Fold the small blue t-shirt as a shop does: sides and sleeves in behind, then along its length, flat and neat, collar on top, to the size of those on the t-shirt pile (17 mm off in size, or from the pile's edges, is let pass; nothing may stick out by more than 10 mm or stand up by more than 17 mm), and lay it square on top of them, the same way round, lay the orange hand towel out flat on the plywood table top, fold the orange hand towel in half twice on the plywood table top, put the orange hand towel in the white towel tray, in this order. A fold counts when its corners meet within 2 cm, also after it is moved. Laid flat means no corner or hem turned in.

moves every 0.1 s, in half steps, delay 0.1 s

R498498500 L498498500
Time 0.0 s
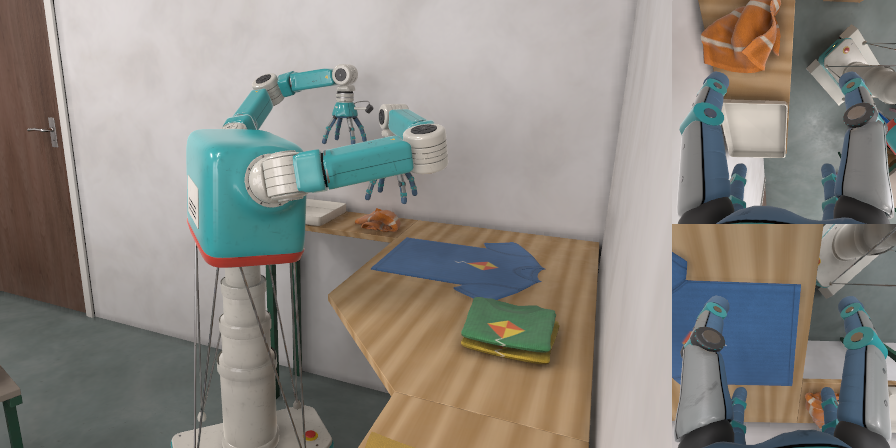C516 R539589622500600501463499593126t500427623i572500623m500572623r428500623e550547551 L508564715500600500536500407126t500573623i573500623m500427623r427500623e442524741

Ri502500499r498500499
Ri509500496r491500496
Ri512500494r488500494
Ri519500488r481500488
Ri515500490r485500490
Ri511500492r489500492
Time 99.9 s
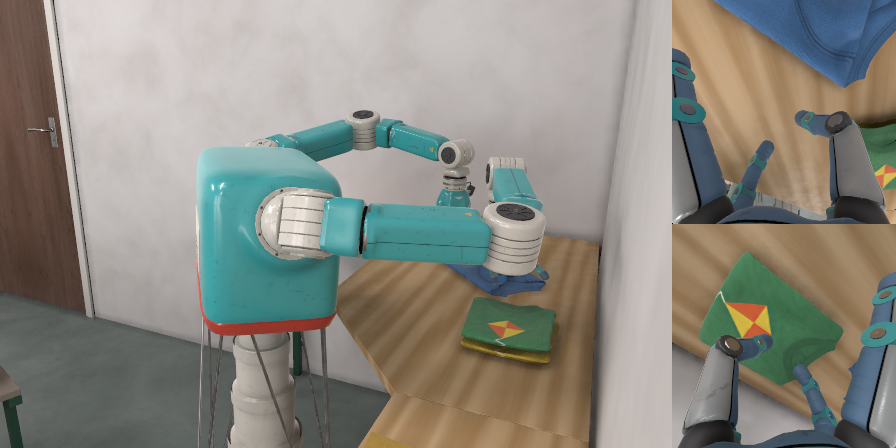C516 R586608521500600500550500587035t500476624i597500608m500524623r404500608e568567451 L576609583500600500600500500035t500524624i596500608m500476623r405500609e521546628

R498498498 L519504489500538500500
L517506489502536500500
L517504491502534500500
R498496500 L517504491502534500500
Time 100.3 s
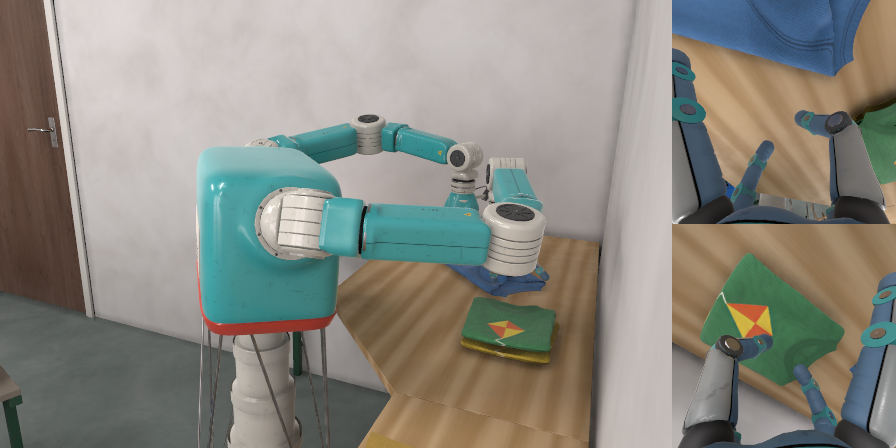C516 R586608520500600500550500586035t500476624i597500608m500524623r404500608e568567451 L580610580500600501597500475035t500524624i596500608m500476623r405500609e523548625

L517506491500536500500
R498496502 L515508491500534500500
L515508491502534500500
L515508491502532500500
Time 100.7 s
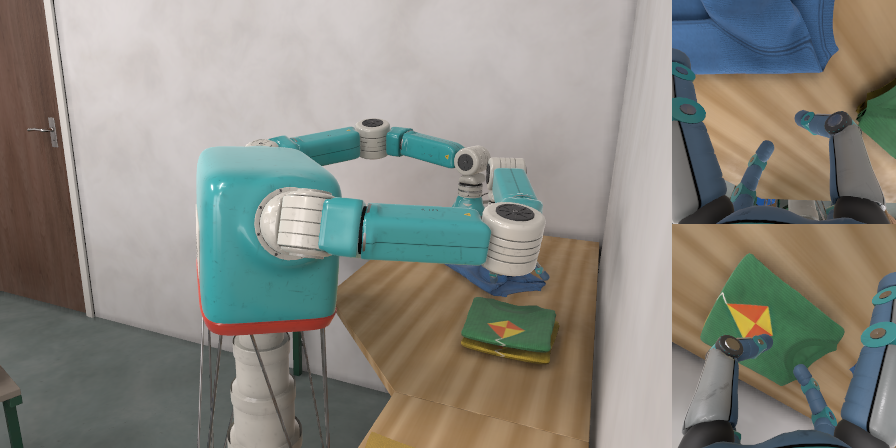C516 R586608520500600500550500586035t500476624i597500608m500524623r404500608e568567451 L584612578500600501587501451035t500524624i596500608m500476623r405500609e526551621

R500498500 L515510491502532500500
L515510491502532500500
L515512491502532502500
L515512491502532500500
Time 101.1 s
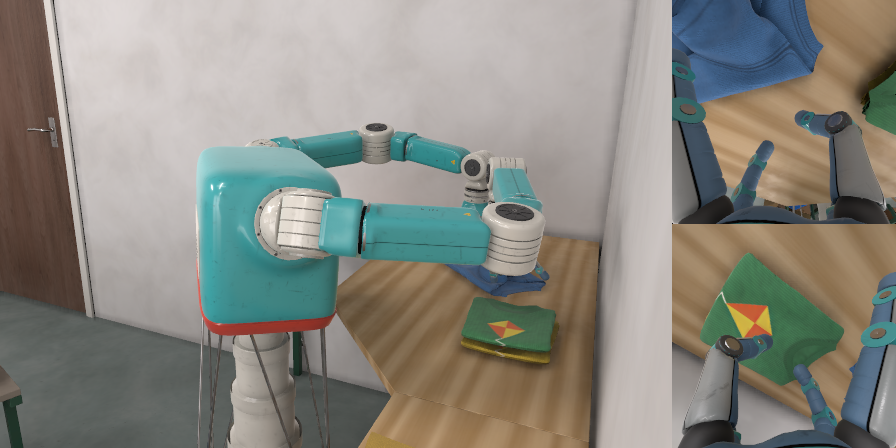C516 R586608520500600500550500586035t500476624i597500608m500524623r404500608e568567451 L587615576500600503572502431035t500524624i596500608m500476623r405500609e528553616

L515512491502530500500
L515512491502530500500
L515512491502530500500
L513512491502530500500
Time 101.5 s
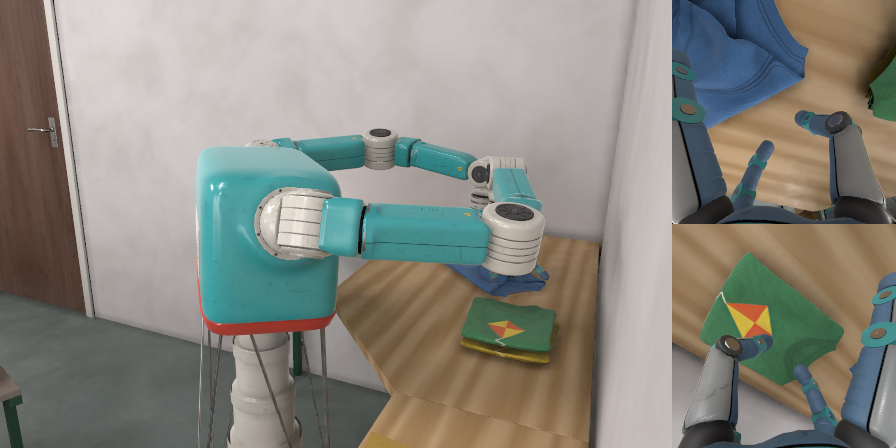C516 R586608520500600500550500586035t500476624i597500608m500524623r404500608e568567451 L591618574500600505552504415035t500524624i596500608m500476623r405500609e530557609

L513514491502530502500
L512518493502528502500
L513522491502528500500
L512526493502528500500
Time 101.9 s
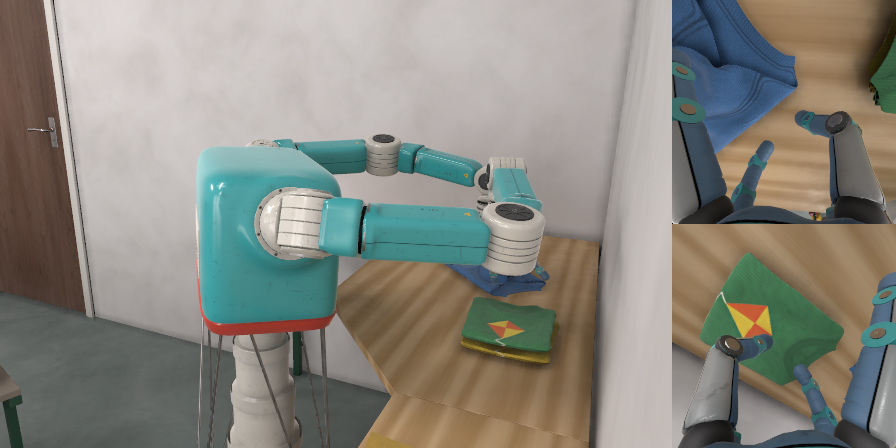C516 R586608520500600500550500586035t500476624i597500608m500524623r404500608e568567451 L595622572500600506532506405035t500524624i596500608m500476623r405500609e531561604

L510530493504526502500
L511530491504526502500
L511532491504526502500
L510532493504524502500
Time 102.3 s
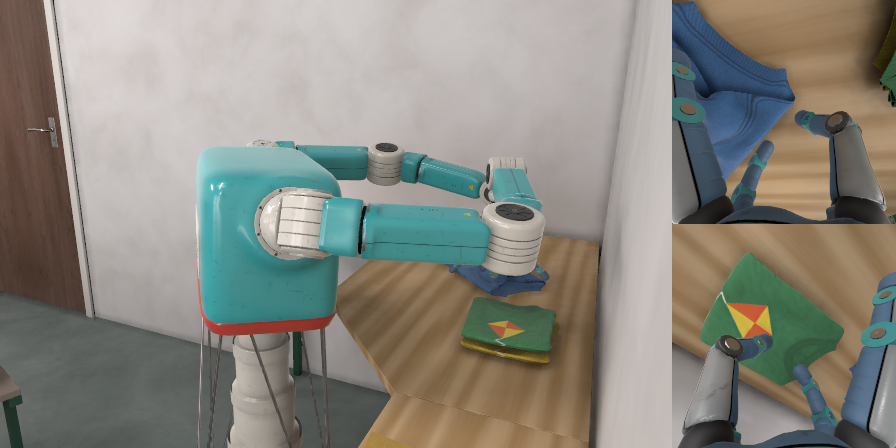C516 R586608520500600500550500586035t500476624i597500608m500524623r404500608e568567451 L597629571500600508512508401035t500524624i596500608m500476623r405500609e532566596

L506526494502518500500
L504518496502514500500
L502508498
hold
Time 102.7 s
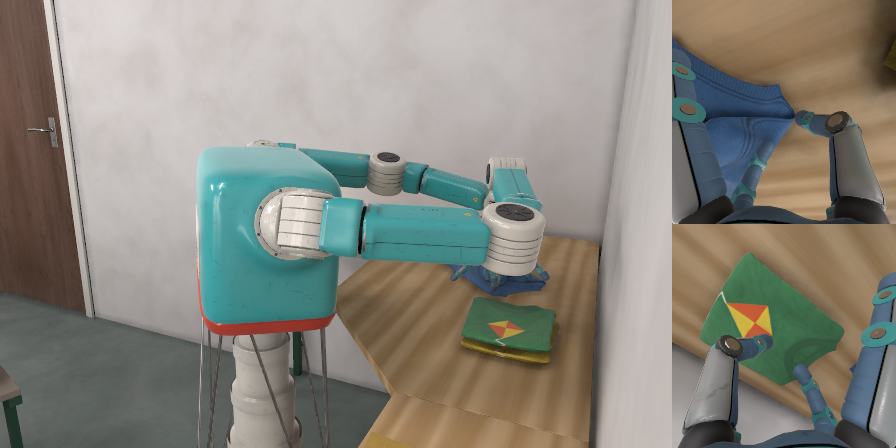C516 R586608520500600500550500586035t500476624i597500608m500524623r404500608e568567451 L599635570500599510500510401035t500524624i596500608m500476623r405500609e532569591

hold
hold
L498500500
L500504500
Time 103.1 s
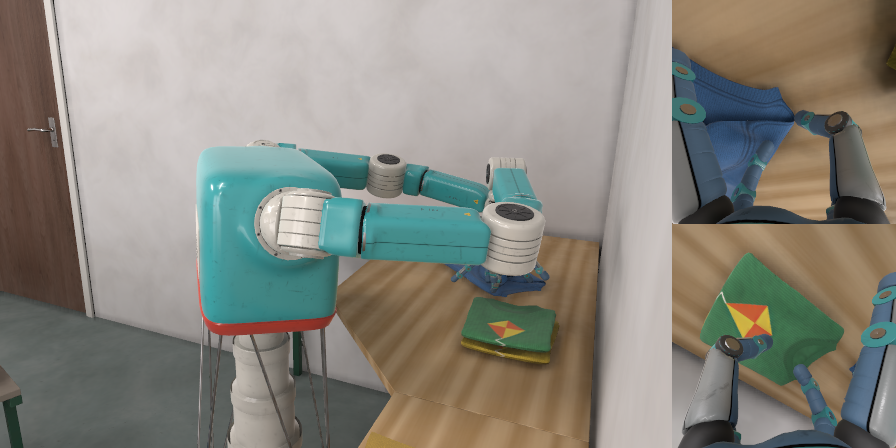C516 R586608520500600500550500586035t500476624i597500608m500524623r404500608e568567451 L599635570500599511499511401035t500524624i596500608m500476623r405500609e532570590

L500508500
L500512500
L500512500
L500512500
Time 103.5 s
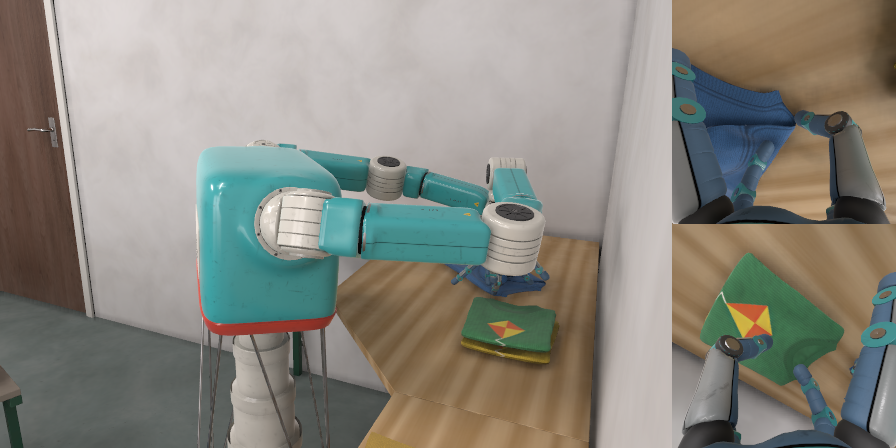C516 R586608520500600500550500586035t500476624i597500608m500524623r404500608e568567451 L600638570500599510499510401035t500524624i596500608m500476623r405500609e532571588

L500508500
L498506500t500501500
hold
L498506502
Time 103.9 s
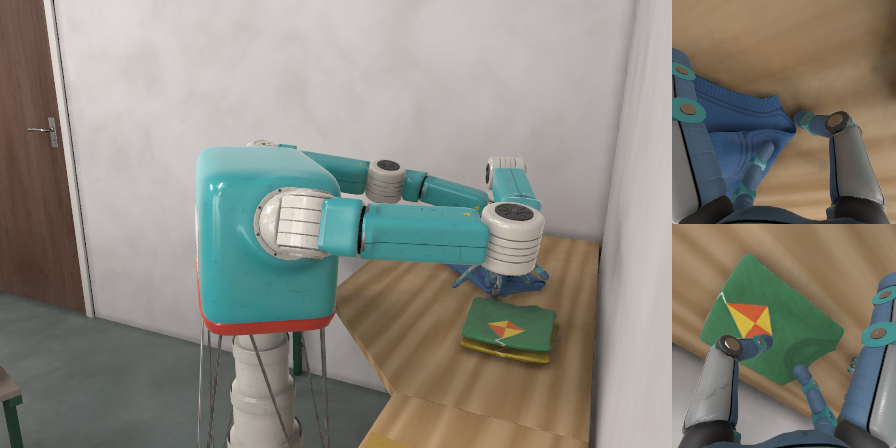C516 R586608520500600500550500586035t500476624i597500608m500524623r404500608e568567451 L600639569500599510499510401034t500523623i596500608m500475623r405500609e532573586

hold
Lt500503501
Lt500502501m500501500
L500506504t500497499i499500501m500507497
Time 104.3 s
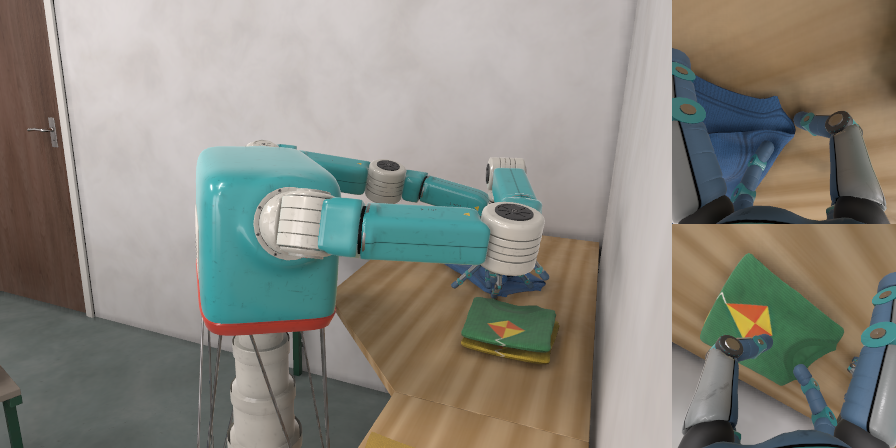C516 R586608520500600500550500586035t500476624i597500608m500524623r404500608e568567451 L600639569500599510499510401034t500523622i596500608m500475623r405500609e532573586

L500506506t500492497i496500503m500515494r502500501
L498504508t500484492i495500504m500525487r504500503
L497502510t500478487i495500504m500531479r505500504
L498498508t500481489i495500504m500526482r505500503
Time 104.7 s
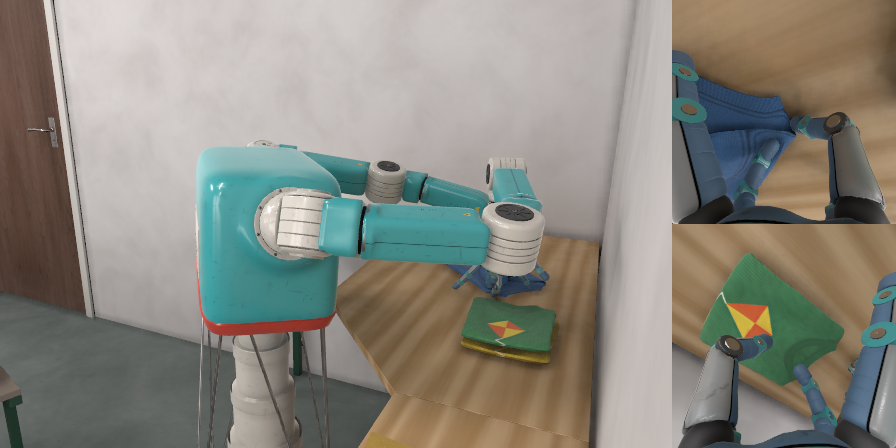C516 R586608520500600500550500586035t500476624i597500608m500524623r404500608e568567451 L600640570500599510499510401014t500515619i593500611m500488618r408500612e532573586

L498496506t500487493i495500504m500517489r503500502
L498498506i494500504r502500501
L498498506t500485491i494500504m500519486
L498498506t500482489i494500504m500521485r499500499
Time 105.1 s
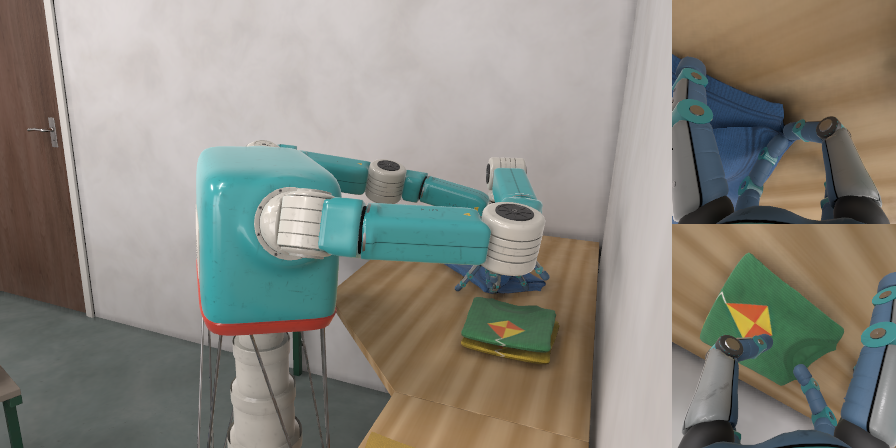C516 R586608520500600500550500586035t500476624i597500608m500524623r404500608e568567451 L600640572500599510499510401000t500509618i588500615m500496615r416500618e532573588

L498498506t500481489i494500503m500521485
L500498506t500480488i494500503m500523484
L500498506i494500503
R498498500 Lt500481488i495500502m500522484
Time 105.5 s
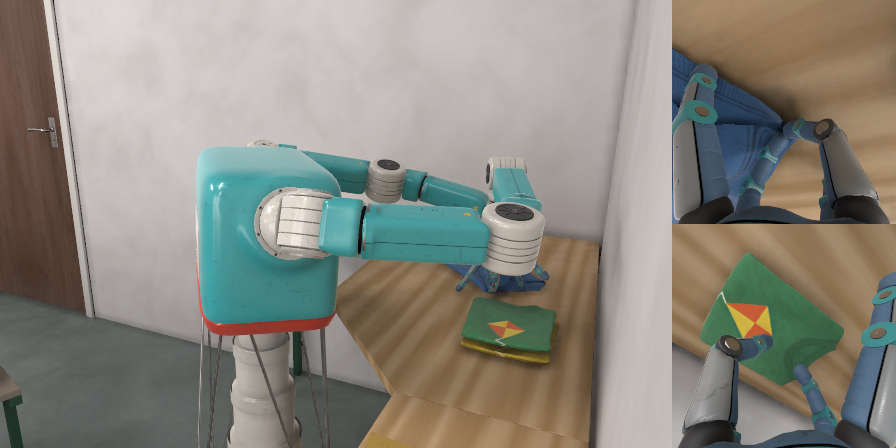C516 R586608520500600500550500586035t500476624i597500608m500524623r404500608e568567451 L600640573500599510499510401000t500508620i580500619m500496617r419500620e532573589

Lt500482489i496500502m500521486
Lt500481487m500523482
L498502502t500478484m500526478
Lt500478483m500527476
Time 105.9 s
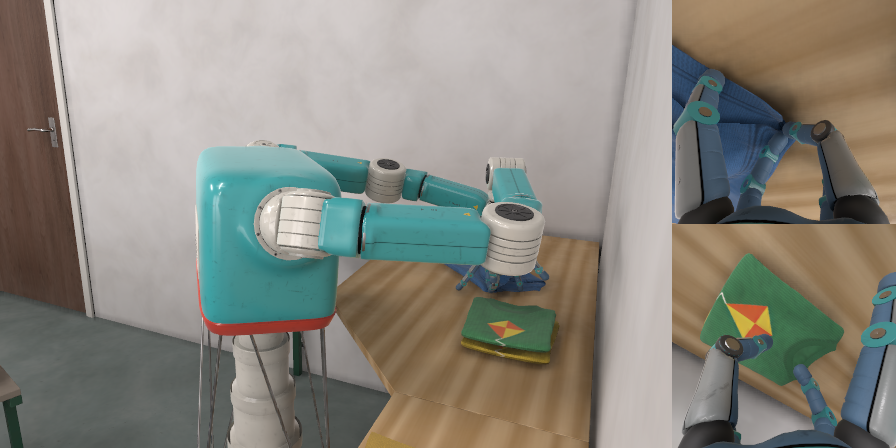C516 R586608520500600500550500586035t500476624i597500608m500524623r404500608e568567451 L600640573500599510499510401000t500508621i575500622m500496619r419500620e532573589

hold
Lt500478483
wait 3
L498498500
L496494500
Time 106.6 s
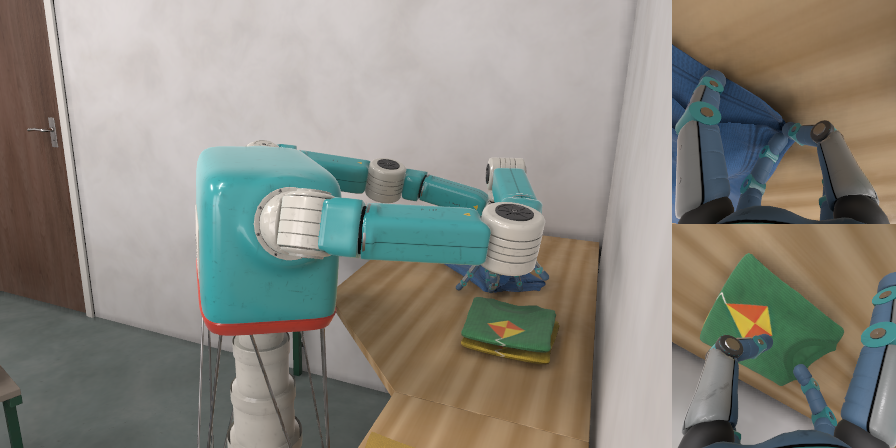C516 R586608520500600500550500586035t500476624i597500608m500524623r404500608e568567451 L600640573500599510499510401000t500507621i575500622m500496619r419500620e532573589

L494488496500502500500
L490484493500504500500
L488484493500504500500
L486486493500504500500
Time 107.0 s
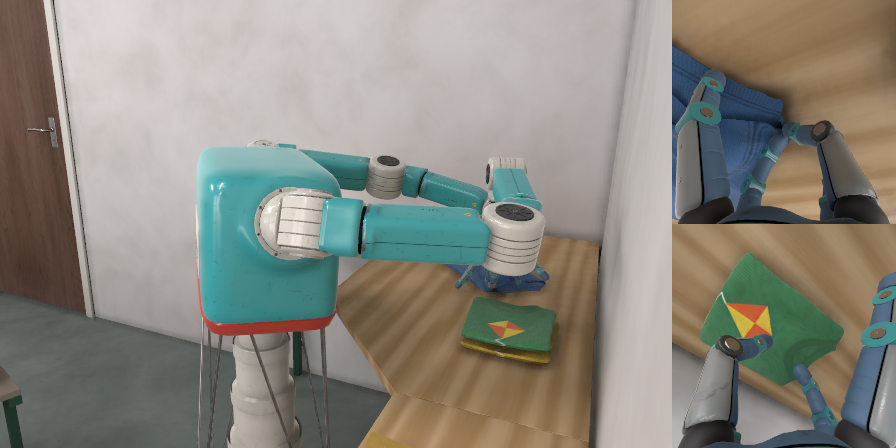C516 R586608520500600500550500586035t500476624i597500608m500524623r404500608e568567451 L599638572500599511497511401000t500508621i575500622m500496619r419500620e532571592

L482490491500506500500
L478494493500508500500
L472496490500510500500
L467496490500512500500
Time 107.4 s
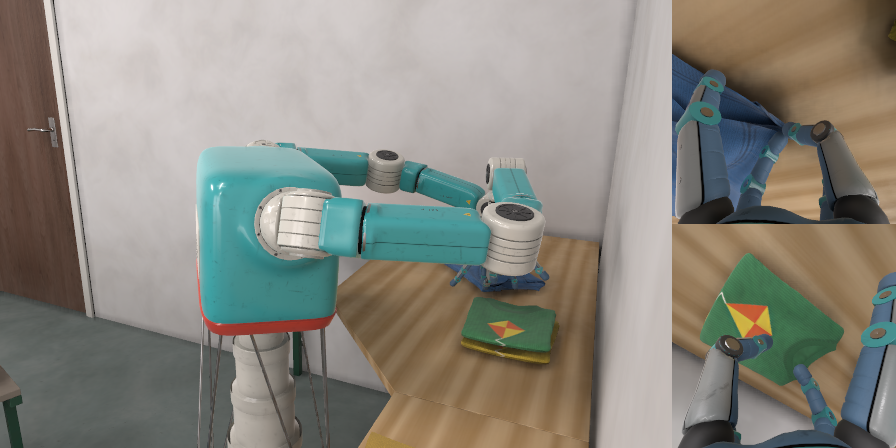C516 R586608520500600500550500586035t500476624i597500608m500524623r404500608e568567451 L594637571501599511491511401000t500507621i575500622m500496619r419500620e532568600

L461496488498514500500
L457496488498516500500
L451496487500518500500
L449496487500520500500
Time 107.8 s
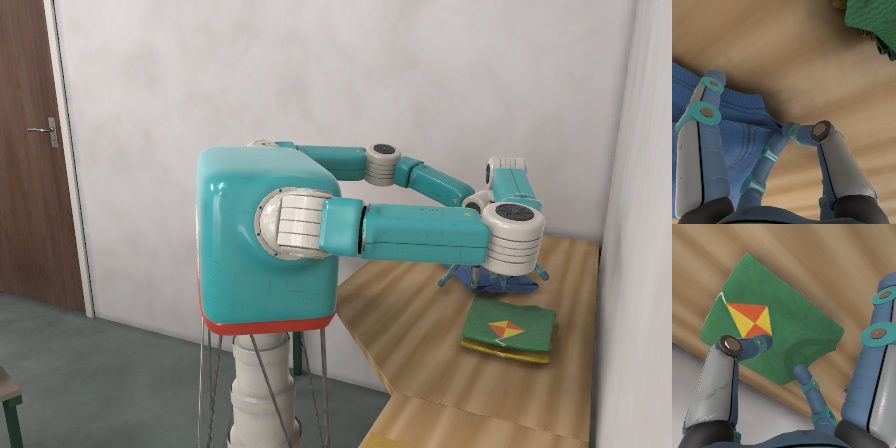C516 R586608520500600500550500586035t500476624i597500608m500524623r404500608e568567451 L585637568502599510479510403000t500508621i575500622m500496619r419500620e530565609

L455496487500518500500
L466496492500512500500
L482498495500506502500
hold
